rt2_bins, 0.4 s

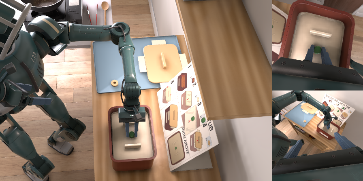R 313 -97 447, 31 67 -67, 94 -15 30, 110. L 573 103 113, 28 -39 -88, -80 -60 0, 24. Base. Camera 880 -430 1340, -28 49 -82, 84 54 4

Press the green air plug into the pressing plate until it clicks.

0 128 128 128 128 128 128 0 128 127 130 127 126 128 152 128 128 128
